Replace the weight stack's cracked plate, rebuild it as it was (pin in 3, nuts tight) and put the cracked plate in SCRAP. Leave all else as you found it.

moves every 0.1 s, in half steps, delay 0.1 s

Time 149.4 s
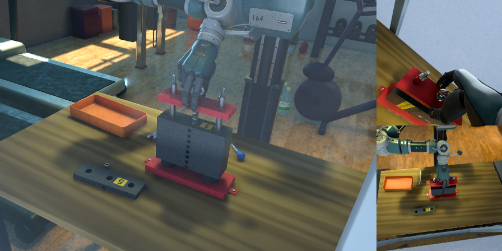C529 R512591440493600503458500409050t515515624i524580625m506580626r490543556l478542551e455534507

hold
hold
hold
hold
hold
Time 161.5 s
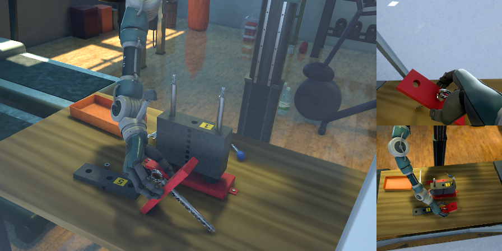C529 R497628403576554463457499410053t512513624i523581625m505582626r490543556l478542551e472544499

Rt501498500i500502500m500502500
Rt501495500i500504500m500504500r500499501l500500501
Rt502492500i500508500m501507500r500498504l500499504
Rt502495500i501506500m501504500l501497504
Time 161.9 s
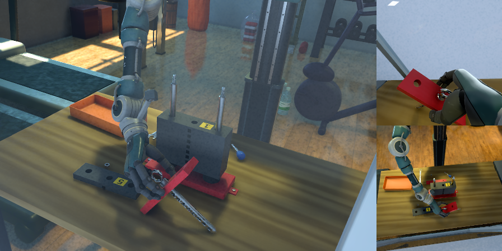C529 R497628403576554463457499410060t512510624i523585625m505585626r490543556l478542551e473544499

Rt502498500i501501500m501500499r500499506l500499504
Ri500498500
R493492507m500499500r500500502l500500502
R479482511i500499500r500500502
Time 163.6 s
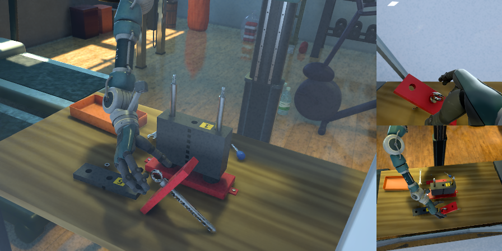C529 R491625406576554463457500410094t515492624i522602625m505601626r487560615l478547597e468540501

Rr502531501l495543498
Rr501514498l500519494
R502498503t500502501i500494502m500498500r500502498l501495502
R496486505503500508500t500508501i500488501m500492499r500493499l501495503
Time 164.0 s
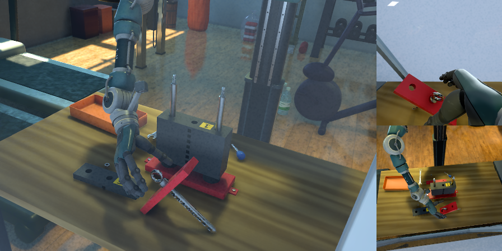C529 R491625406576554463457500410096t515488623i521605625m504606626r487604622l472600604e468540501

R490472506508502516500t500511502i500485501m500488500r500489500l501494503
R491456508515504528500t500514501i500489500m500489500r500488500l501495502
R499448513520504539500i500497499m500489500r500495500l500498501
R513442518522500543500i500497500m500495500r500495500l500497501
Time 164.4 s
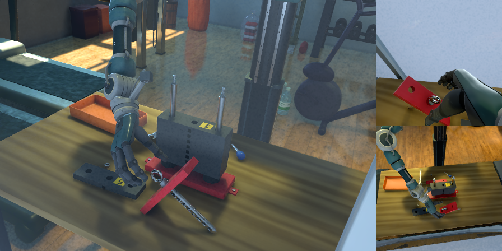C529 R488619407565568467455500411075t516502626i521589626m504594626r487591622l473592608e462534505

R521446522523500540500t499503499m500495500l500498501e477504550
R524446520522502538500i500495500e487496525
R532440520521504541500t500501500i500499500m500498500e491478501
R551426536525504548500t500504500i500498500m500499500
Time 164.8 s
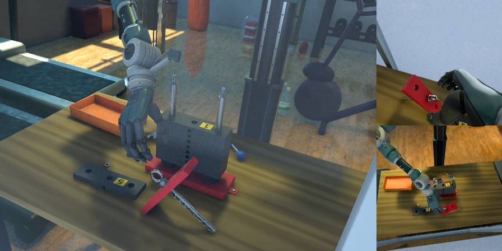C529 R491606412538590480453500412066t515506625i521586625m504587625r488588622l472590609e456532516

R567412555529504553500t500498500i500502500
R576412573529504550500t500500499m500501500
R574426581527502542500m500501500e513454449
R563446581522502531500e512464459
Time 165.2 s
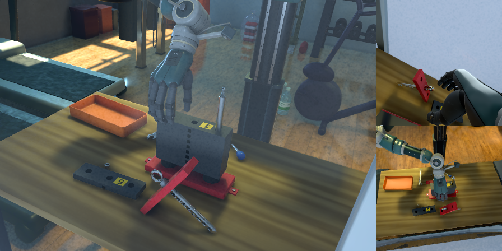C529 R502590424507600495451499413066t515506624i521587625m504588625r488588622l472590609e456525511

R548462573517502523500e509480473
R534482561511500514500m500499500e507488484
R522500543507500507500
R512522523
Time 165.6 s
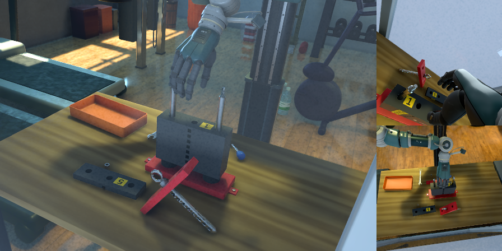C529 R510583438492600503450499413066t515506624i521587625m504588625r488588622l472590609e458520505

R506542510
R504568502
R503582501
R503584501e513538499
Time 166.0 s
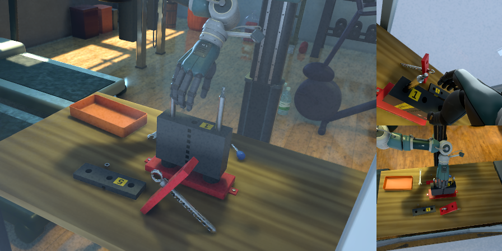C529 R511594440492600505450500414066t515506624i521588625m504587625r488588622l472590609e459524504

R503572501e512530497
R503552501
R504532502
R503514501
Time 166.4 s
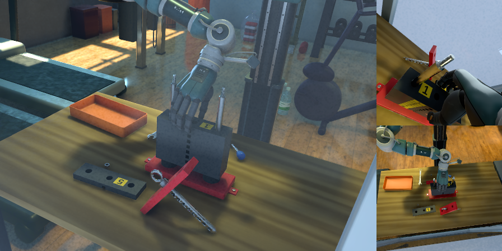C529 R511608440492600505450500413066t515506624i521588625m504587625r488588622l472590609e462532504

hold
hold
Rt500503501i500499500m500499500r500499500
Rt500507501i500495500m500495500r500495500l500496500
Rt500506500
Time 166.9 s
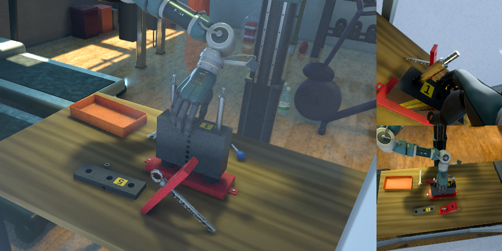C529 R511609440492600505450500413065t515507624i521587625m504587625r488588622l472590609e462533504

Ri500495500m500495500r500495500l500496500
Rt500503500i500495500m500495500r500495500l500496500
Rt500499500i500495500m500498500r500495500l500495500
Ri500495500m500500499r500501500l500495500
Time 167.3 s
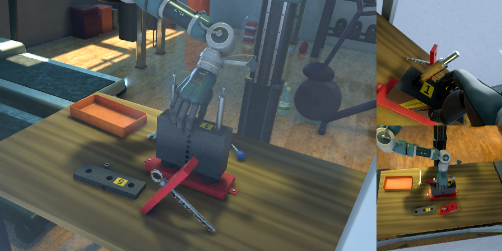C529 R511609440492600505450500413054t515512624i521581625m504582626r488583622l473584609e462533504

Ri500495500m500501500r500501500l500496500
Rt500503500i500499500m500499500r500499500l500496500
Rt501515498i500493499m500495499
Rt502527496i500487498m500492499r500497499
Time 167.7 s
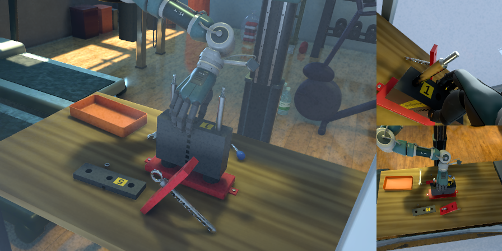C529 R511609440492600505450500413053t515512624i521578626m504581625r488582622l473577609e462533504

Rt502532493i499483497m500491498r500495499
Rt502530493m500491498
Rt501531492i500481496m500488497l500497500
Rm500488498
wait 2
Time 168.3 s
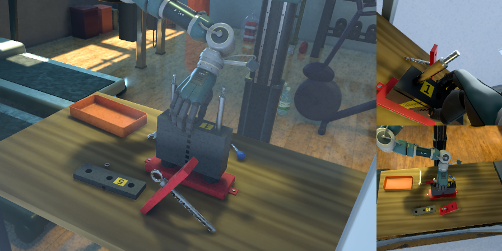C529 R511609440492600504450500413048t516515624i521577625m504580625r487582621l472574609e462533504

R504486502
R504474502
R504456500
R504442500
R506428501e492468498
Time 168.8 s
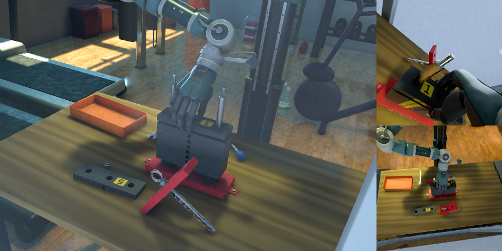C529 R511606440492600505450500413048t516515624i521577625m504580626r487582622l472574609e461531505

R504432502e492462495
R503436501
R504442500
R506440501
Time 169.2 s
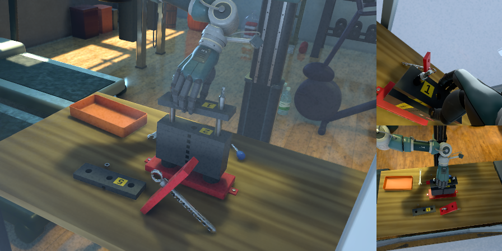C529 R511592440492600505450500413048t516515624i521577625m504580626r487582621l472574609e459524504

R504440502
R504434502
R504428502e494466499
R508426505e495458496
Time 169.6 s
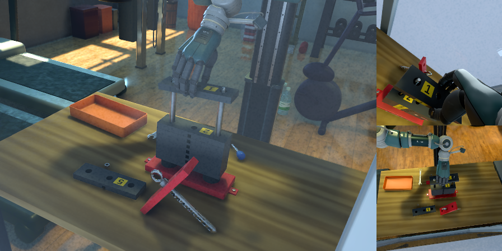C529 R511582440492600505450500413048t516515624i521577625m504581626r487582621l472574609e458520505

R509430511e498462497
R517450523e497476499
R522474536e500492500
R528506548t499531492r501495500e502514503
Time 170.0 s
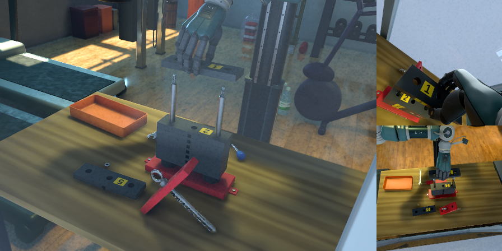C529 R513570442492600505450500414048t516515624i521577625m504580626r487581621l472574609e457513504

R531532556e505530504
R532560562e507538503
R530576559e509552506
R524586553e509556511
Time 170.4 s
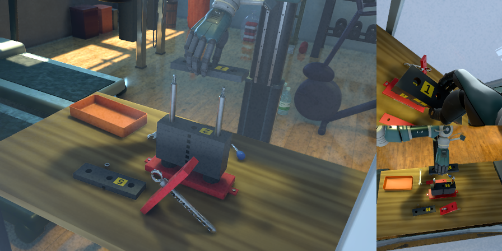C529 R518577454492600504450500414048t516515624i521577625m504580626r488582622l472574609e458519504

R518590548e510554515
R510594543e510552520
R506596539e509550522
R500596533e509546525
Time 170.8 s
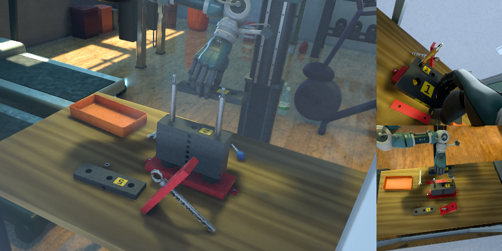C529 R522597464492600505450500414048t516515624i521577625m504580626r488581622l472574609e460532507

R494596528e509540525
R488598522500502500500e508536524
R482596516e508534521
R479592508e509530518
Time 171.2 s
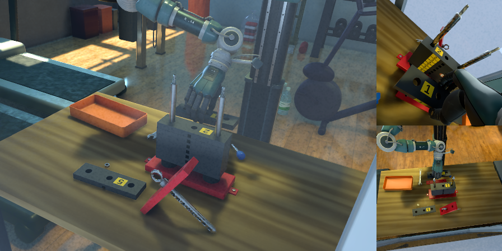C529 R520620470492600505449500414048t516515624i521577625m504580626r488582622l472574609e462542512

R479584504e511528514
R487566501e511522507
R494546501e511518503
R500528500e510512501
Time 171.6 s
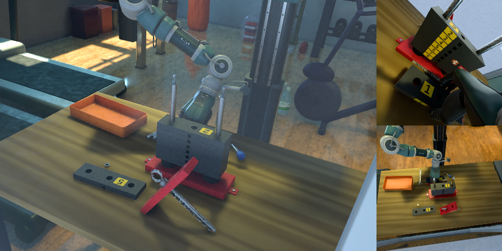C529 R516640471492600505449500414048t516515624i521577625m504580626r488582622l472574609e465548515

R503516501e507508500
Re502502499
R503494501
hold
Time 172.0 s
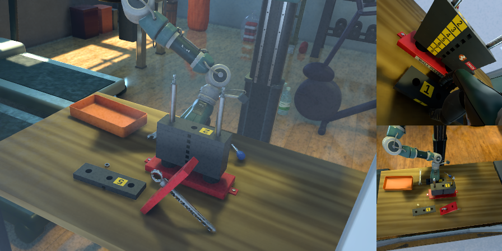C529 R515645471492600505449500414048t516515624i521577625m504580626r488581622l472574609e467551514

hold
R501500502t499524495i500487498m500491498r500496500
Rt499508499i500495499m500497499r500499500
Rt500499500i500501500m500501500r500501500l500501500
Rt500499500i500502500m500501500r500502500l500502500
